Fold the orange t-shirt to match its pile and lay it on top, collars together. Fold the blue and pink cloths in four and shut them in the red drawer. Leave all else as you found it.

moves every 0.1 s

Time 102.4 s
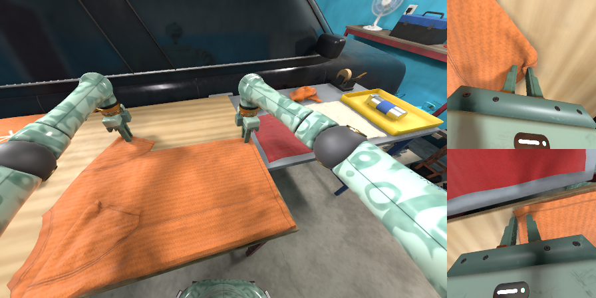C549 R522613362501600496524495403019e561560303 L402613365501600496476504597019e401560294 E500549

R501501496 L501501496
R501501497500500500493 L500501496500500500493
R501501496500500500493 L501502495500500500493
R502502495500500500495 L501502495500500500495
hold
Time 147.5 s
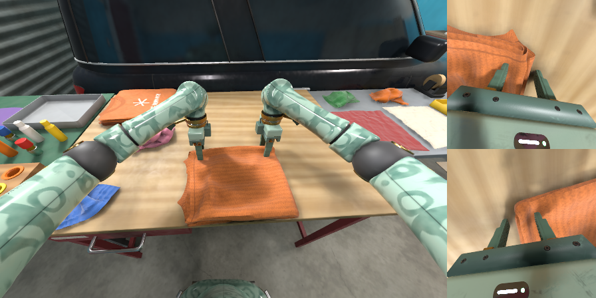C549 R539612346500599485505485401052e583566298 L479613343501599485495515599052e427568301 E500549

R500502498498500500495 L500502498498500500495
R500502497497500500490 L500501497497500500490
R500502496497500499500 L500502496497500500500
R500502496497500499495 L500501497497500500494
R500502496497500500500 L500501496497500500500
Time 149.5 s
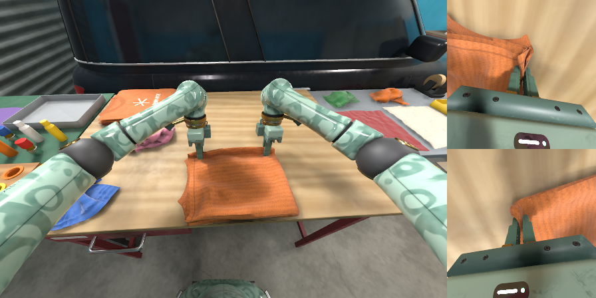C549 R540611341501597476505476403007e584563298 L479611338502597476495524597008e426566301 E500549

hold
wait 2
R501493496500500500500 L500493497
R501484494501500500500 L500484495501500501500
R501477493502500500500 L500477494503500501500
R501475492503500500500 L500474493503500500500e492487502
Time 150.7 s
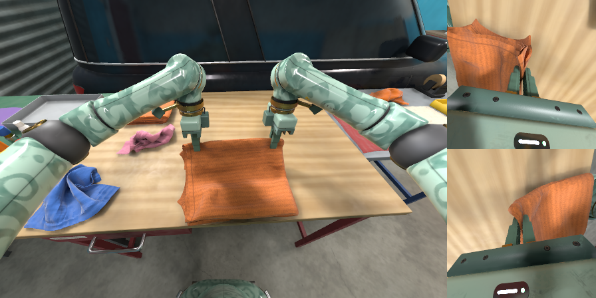C549 R540592335500599487505487401007e595552296 L479592332500599487495513599008e418554303 E500549

R500472488506500500500 L501471488505500500500
R500471488506500500500 L501471488505500500500
R501469489506500500500 L501469490506500500500
R501468490507500501500e509482496 L500468490508500501500e495478499
R501467491509500501500e509483495 L500467490510500501500
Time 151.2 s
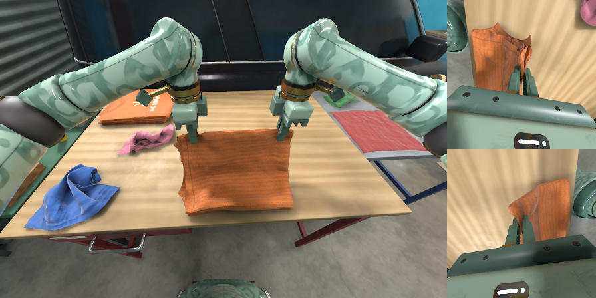C549 R540576329500600499505499400007e600542294 L480576326500600499495501600008e414542303 E500549

R501466491511500501500e508481495 L501465491511501501500
R500464492511500500500e507478495 L501464492511500501500
R500464493511500500500 L500464493511500501500
R500465496511500501500 L500465495511500500500
R500466500512500501500 L500466499512500500500e496469493
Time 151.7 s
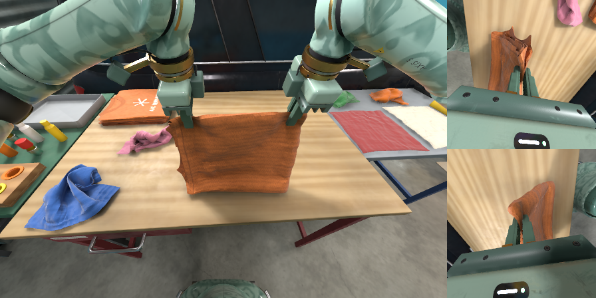C549 R540558326499598519505519402007e604531291 L480558323499598519495481598008e412527301 E500549

R500467504513500501500 L500467504514500501500
R499467507514500501500 L499467507515500501500
R499467508515500501500 L499467508515500501500
R499468509515500500500 L499467509515500501500
R500470509513500500500e497495501 L500470509514500501500
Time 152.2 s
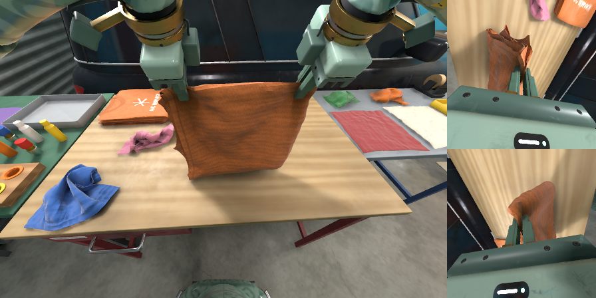C549 R540541329498590543504543410007e605524289 L480541326498590543495457590008e412514298 E500549

R500481505508500500500e498498501 L500481505509500501500
R500493502 L500493502
R500499500501500500500
hold
hold
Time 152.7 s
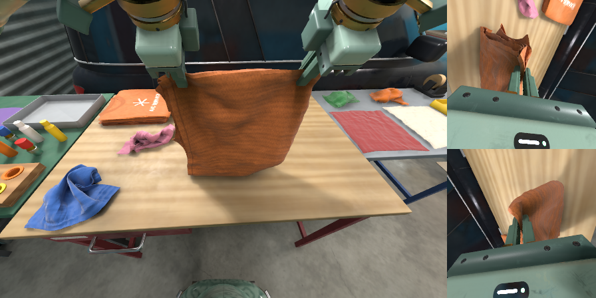C549 R540536331498587550504550413007e604523290 L480536328497587550496450587008e412512297 E500549

hold
hold
hold
hold
R500499499501500500500
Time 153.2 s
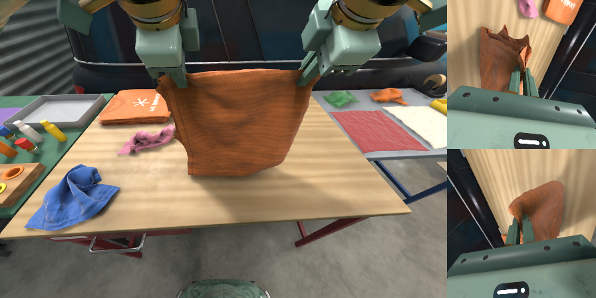C549 R540536331498587550504550413007e604523290 L480536328497587550496450587008e412512297 E500549

hold
hold
hold
hold
hold
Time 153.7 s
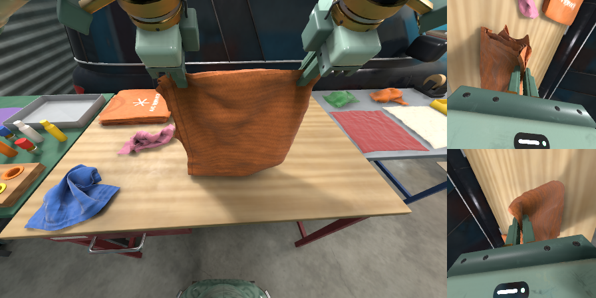C549 R540536331498586550504550414007e604523290 L480536328497587550496450587008e412512297 E500549

hold
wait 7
B501503500
B502511501
B504522502
R497499500 B506533503
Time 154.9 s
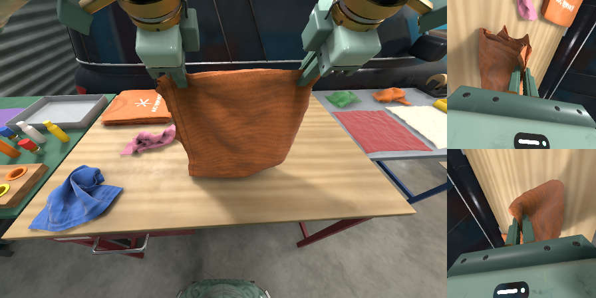C549 R540537331497586550504550414007e603523290 L479536328497587550496450587008e411512297 E500549

B508542504
B510550505
B512557506
B512563506
B513567507
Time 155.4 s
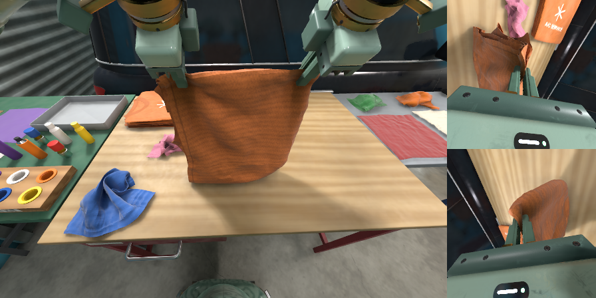C549 R540536331497587550504550414007e604523290 L480536328497587550496450587008e412512297 E500549

B513569507
B513569507
B513567506
B513563506
B512558506
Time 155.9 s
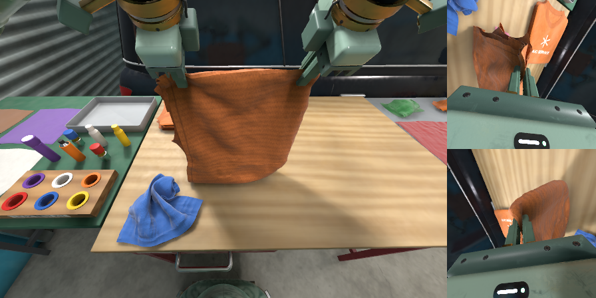C549 R540536331498586550504550414007e604523290 L480536328497587550496450587008e413512297 E500549

L501499499 B510553505
B508545504
B507536504
B505525503
B503515501
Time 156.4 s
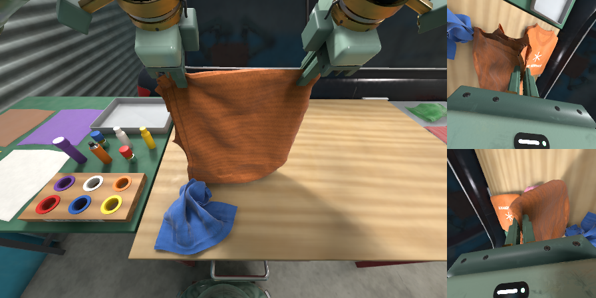C549 R540536331498587550504550414007e605523290 L480536328498587550496450587008e413512297 E500549

hold
hold
hold
hold
hold
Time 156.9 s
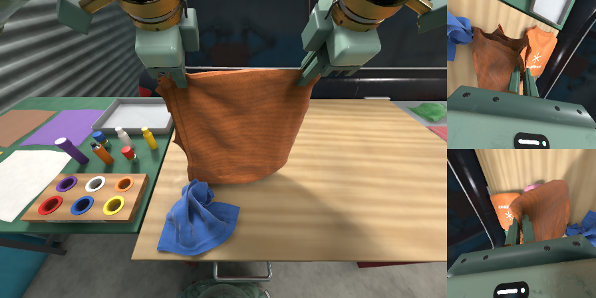C549 R540536331498586550504550414007e604523290 L480536328497587550496450587008e412512297 E500549

hold
hold
hold
hold
hold
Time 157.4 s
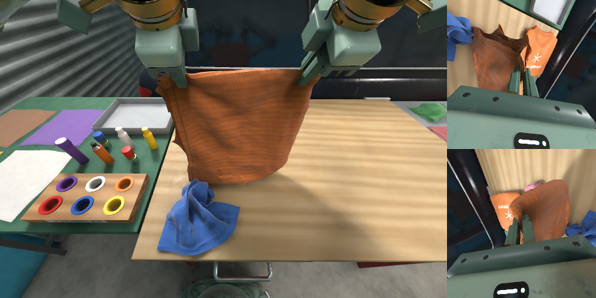C549 R540536331498586550504550414007e604523290 L480536328497587550496450587008e412512297 E500549

hold
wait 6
R497486500503502500500 L497486501503502500500
R494473500506503500500 L493473502506503500500
R491466501508504500500e491469495 L490467503508504500500e495492494
R491468503508504500500 L490468506508504500500e491493493
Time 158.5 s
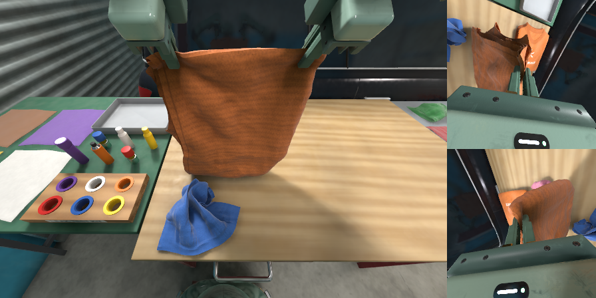C549 R538526331500582557501557418007e602515289 L477526329500583556500444583008e410509295 E500549

R491471507508503500500 L490471511509502500500e493490492
R490472510509501500500 L490472513510501500500e493492493
R490474512510500500500 L490474515510500500500e497499498
R489475514510500500500 L489475518510500500500
R489476515510500500500 L489476519510500500500
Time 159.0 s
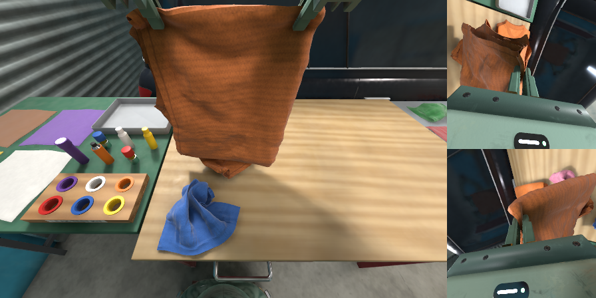C549 R532512338501572569499569428007e595509290 L472513338501572569501431572008e408507293 E500549

R490477513510500500500 L489477517510500500500
R494485507507500500500 L493485510507500500500
R498494502
hold
R500499499
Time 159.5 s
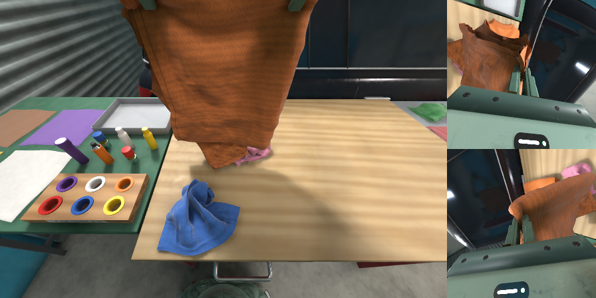C549 R530508341501567574499574433007e591508292 L469508342501567574501426567008e407509294 E500549

hold
hold
L500499499
hold
hold
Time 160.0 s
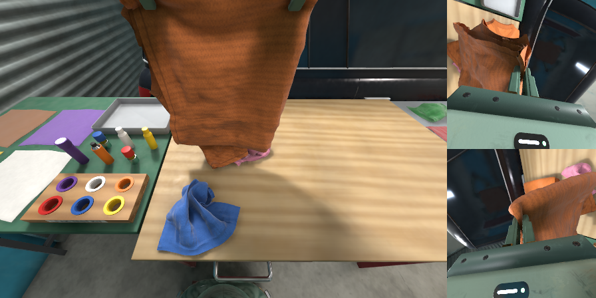C549 R530508341501567574499574433007e591508292 L469508341501567574501426567008e407509294 E500549

hold
hold
hold
hold
hold
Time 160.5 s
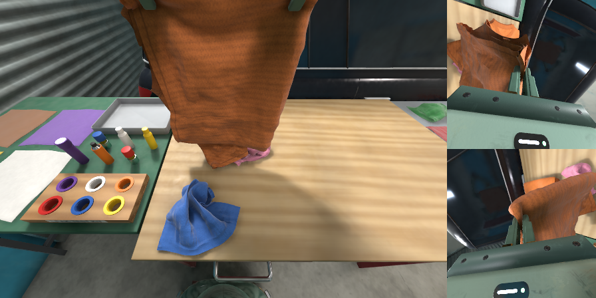C549 R530508341501567574499574433007e591508292 L469508341501567574501426567008e407509294 E500549

hold
hold
hold
hold
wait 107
R500486502503500500500 L500486502502500500500
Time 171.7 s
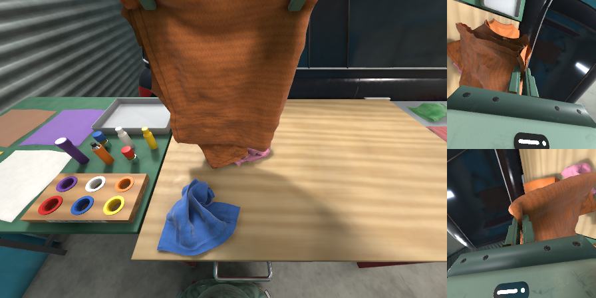C549 R530507341501567574499574433007e591508292 L469507342501567574501426567008e407509294 E500549

R500473504505500500500 L500472504504500500500
R500466506505500500500e490491500 L500466506506500500500
R500468509505500500500e486494503 L500467508506500500500
R500470514505500500500 L500471514506500500500
R500472518506500500500 L499472518506500500500
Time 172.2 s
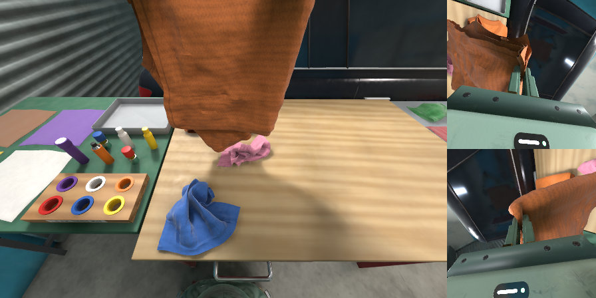C549 R530491346501561579499579439007e585504292 L470491347502561580501420561007e413504294 E500549

R501473520506500500500 L499473520506500500500e519501508
R501475520506500500500 L500475520505500500500e521504509
R500485513 L500485513504499500500e514503506
R500495505 Le504502502
R500498499
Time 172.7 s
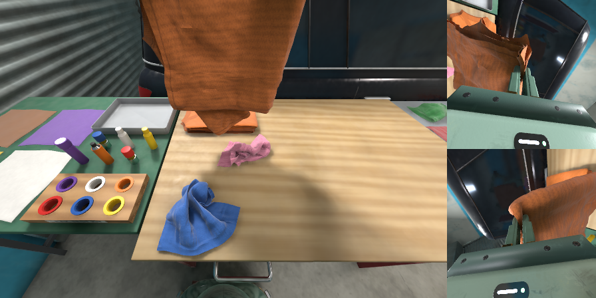C549 R530484353501556583499583444007e579505295 L469484354501556583500417556007e420505296 E500549

L500499498
hold
hold
hold
B504500500
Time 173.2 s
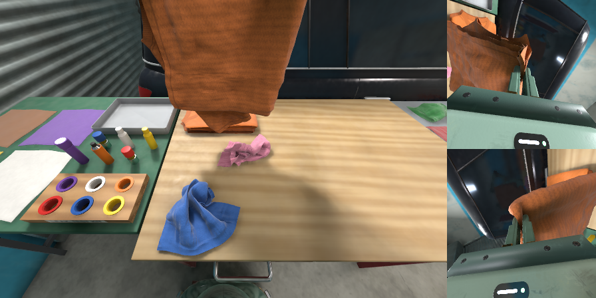C549 R530483353501556583499583444007e579505295 L469484354501556583500417556007e420505296 E500549

B509501500
B512501501
B512501501
B508501501
hold
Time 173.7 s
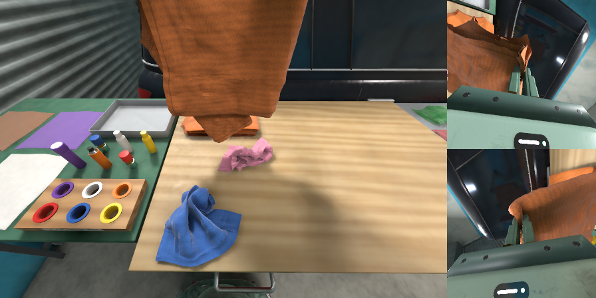C549 R530484353501556583499583444007e579505294 L469484354501556583500417556007e420505296 E500549

hold
hold
hold
hold
hold
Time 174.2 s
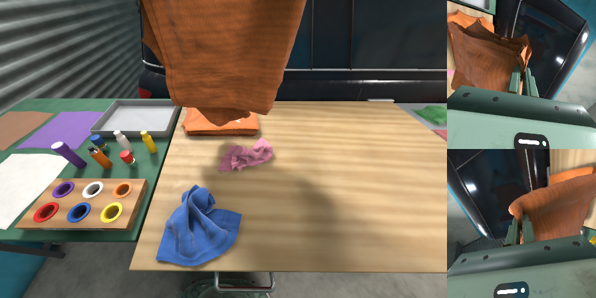C549 R530484353501556583499583444007e579505295 L469484354501556583500417556007e420505296 E500549

hold
hold
R501499510502500500500 L500500510502500500500
R501499520503500500500 L501499520504500500500
R501500526504500500500 L501500527504500500500
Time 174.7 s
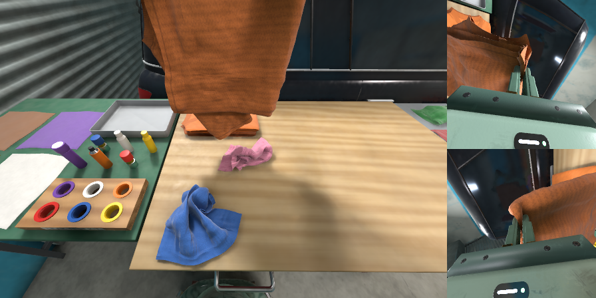C549 R531483359501554584499584446007e577507296 L470484359501554584500416554007e422507298 E500549

R502499526505500500500 L501499526505500501500
R501498524505500500500 L501498524505500501500
R501498524505500500500 L501498524505500500500
R501499525505500500500 L501498525505500500500
R502499525505501500500 L501498525505500500500
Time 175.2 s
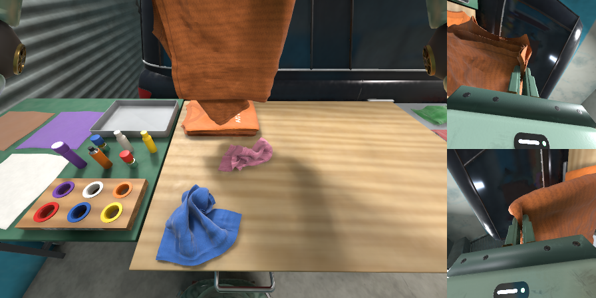C549 R531483373501548588499588452007e572511299 L471483373501548588501412548007e428511300 E500549

R502498524505501500500 L501498525505500500500
R501498522504500500500 L501498523505500500500
R501498514503500500500 L500499514
L500499504
hold
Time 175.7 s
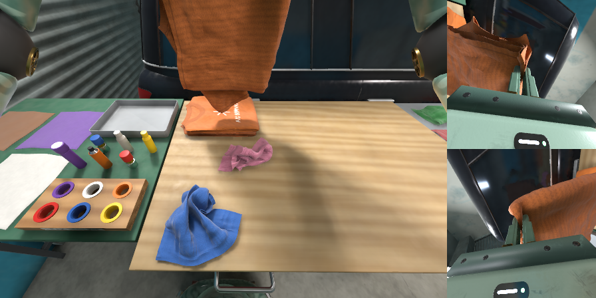C549 R532483380502544590499590456007e570512300 L471483381501544590501410544007e431511301 E500549

R500499498 L500498498501500500500
hold
hold
hold
hold
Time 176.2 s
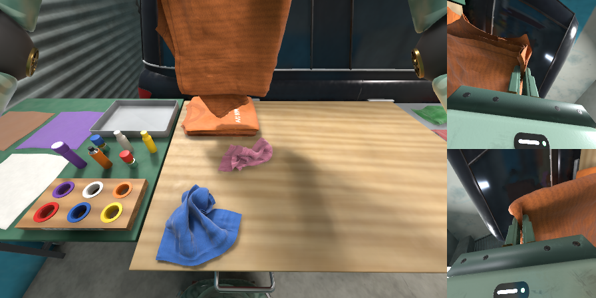C549 R532483380502544590499590456007e570512300 L471483381501544590501410544007e431512301 E500549

hold
hold
hold
hold
hold
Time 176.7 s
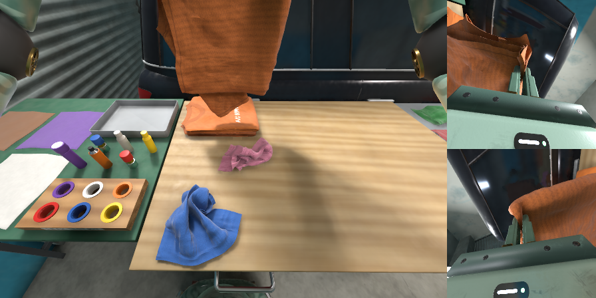C549 R532483380502544590499590456007e570512300 L471483381501544590501410544007e431512301 E500549

hold
hold
hold
hold
hold
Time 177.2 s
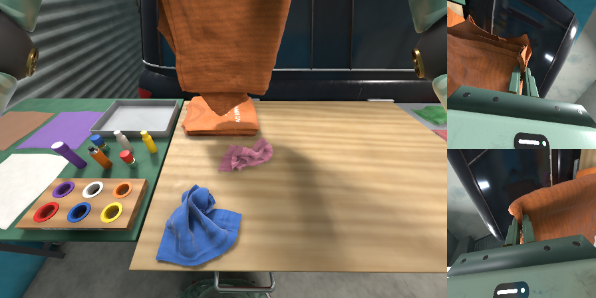C549 R532483380502544590499590456007e570512300 L471483381501544590501410544007e431512301 E500549

hold
hold
hold
hold
hold
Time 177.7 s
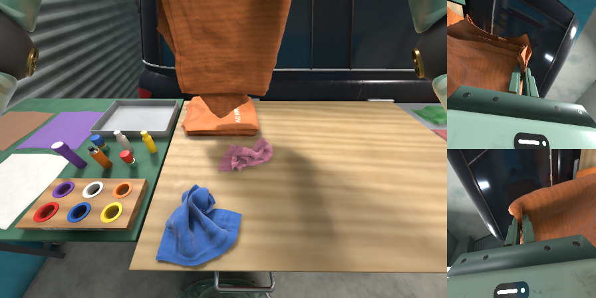C549 R532483380502544590499590456007e570512300 L471483381501544590501410544007e431512301 E500549

hold
hold
hold
hold
hold
hold
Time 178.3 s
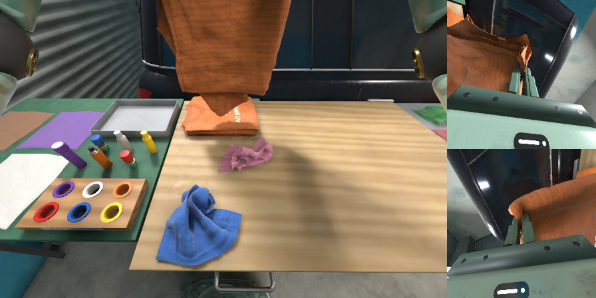C549 R532483380502544590499590456007e570512300 L471483381501544590501410544007e431512301 E500549

hold
hold
hold
hold
hold
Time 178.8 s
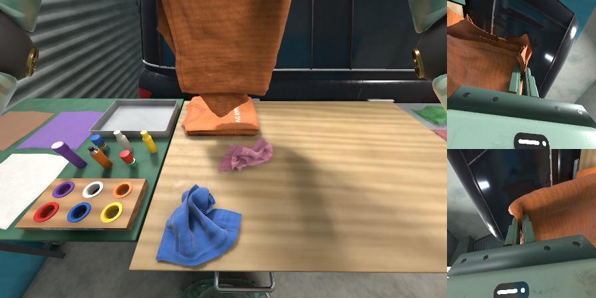C549 R532483380502544590499590456007e570512300 L471483381501544590501410544007e431512301 E500549

R498508500501500500500 L498508500501500500500
R497516502502500500500 L497517502502500500500
R497520507503500500500 L497520507503500500500
R498518510503500500500 L498517510503500500500
R500515511503500500500 L500515511503500500500
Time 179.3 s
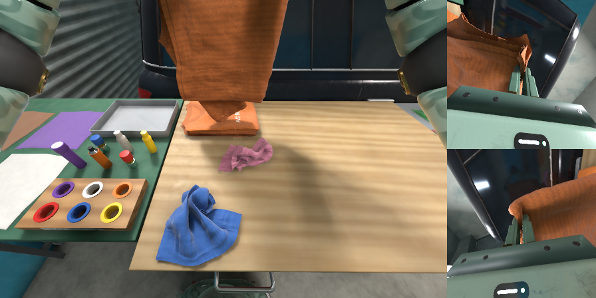C549 R531492384502541591499591459007e572518302 L470491385501541591500409541007e427518303 E500549

R500513512503500500500 L500514512504500500500
R500514513504500500500 L500514514504500500500
R500515514504500500500 L500514514503500500500
R501515514503499500500 L500514514503500500500
R501514513503499500500 L500514513504500500500
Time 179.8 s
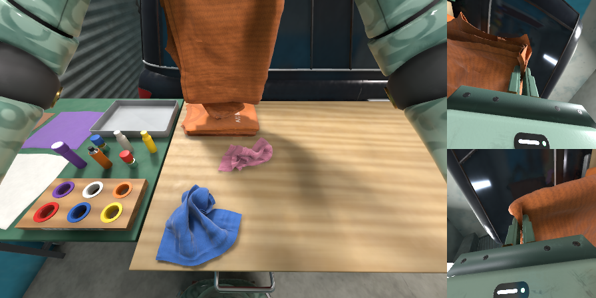C549 R531500391501536593499593464007e574524303 L470500392501536593500407536007e426524304 E500549

R500514513503500500500 L499514513504500500500
R499514514503500500500 L500515514503500500500
R499515514504500499500 L500515515503500500500
R500515514504500500500 L500515514504500500500
R501516514503500500500 L500515514504500500500
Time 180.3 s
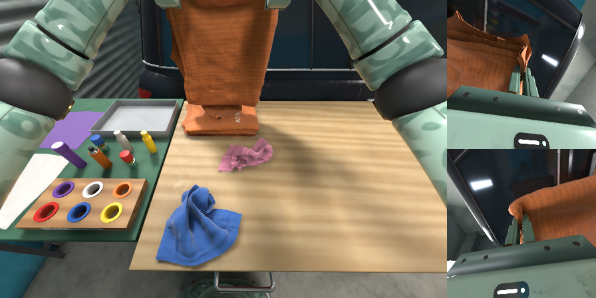C549 R531508399501531595499595469006e574530304 L470508400501530595500405530007e426530305 E500549

R500515515503500500500 L500515515504500500500
R500515515504500500500 L500516515503500500500
R501516515504500500500 L500516515503500500500
R501516515504500500500 L500516515504500500500
R500516514503500500500 L500516515504500500500
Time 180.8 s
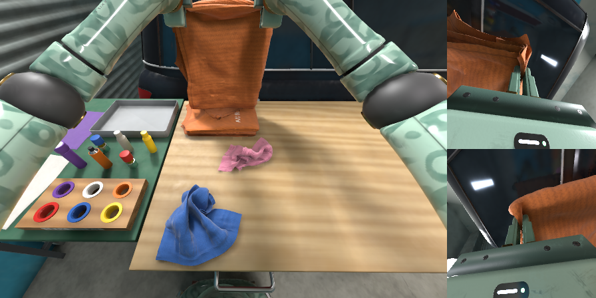C549 R531517408502525597499597475006e572535304 L471517409501525597500403525007e427535306 E500549

R500516514503500500500 L500516514504500500500
R500515515504500500500 L500515514504500501500
R500516515504500500500 L500516515504500500500
R500516515504500500500 L500516515503500500500
R501515514503500500500 L500516515503500500500
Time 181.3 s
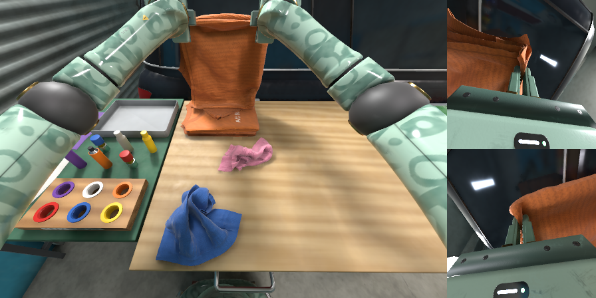C549 R531526417502519598499598481006e569539305 L471526417501520598500402520007e431538306 E500549

R500515514503500500500 L500515514504500500500
R500515514504500500500 L499515514504500500500
R500516514504500500500 L499516514504500500500
R500516513504500500500 L500515514504500500500
R501515513503500500500 L501515513504500500500
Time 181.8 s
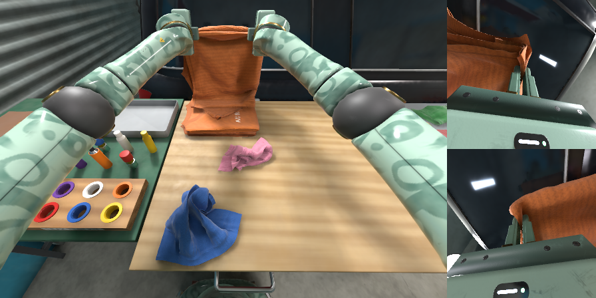C549 R531535424502514599500599486006e562541306 L471535425502514599500401514007e437541307 E500549

R501515512503500500500 L500515512503500500500
R500515510504500500500 L500516510503500500500
R500517507 L500517506
R500517504 L500517503
R500511501 L499510501
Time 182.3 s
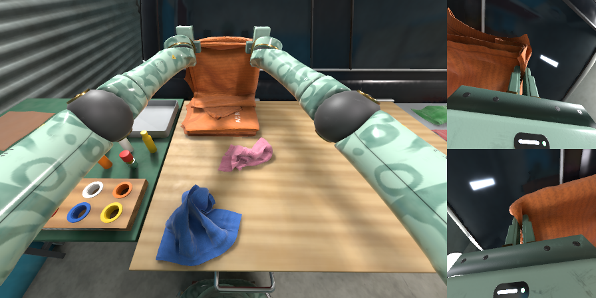C549 R531544429501510599500599490006e554542305 L471544430502511599500401511007e446542306 E500549

L500503500
hold
hold
hold
hold
hold
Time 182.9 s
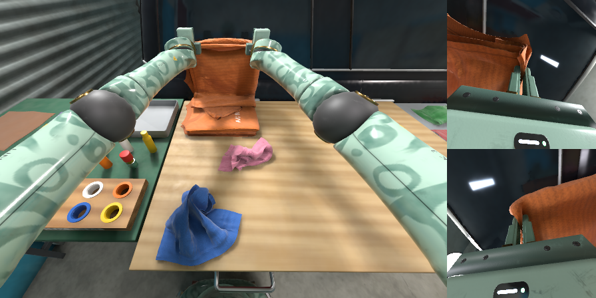C549 R531544429501510599499599490006e554543305 L471544430502511599500401511007e447542306 E500549

L499498499
hold
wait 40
R500500498 L500499499
R500505496499500500500 L500504496
R501510493498500500500 L500510493499500500500
